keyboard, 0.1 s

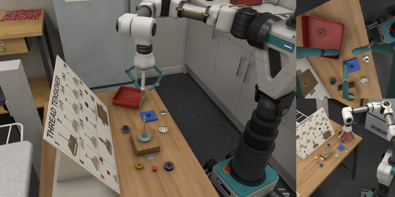R -11 591 847, 0 100 0, 83 0 -55, 37, tips 0 -25 168, 22 12 168, -21 12 168. Camera 640, 1 58 81, 100 -1 0

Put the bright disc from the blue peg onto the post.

> d14 f1 s11 q6 x1
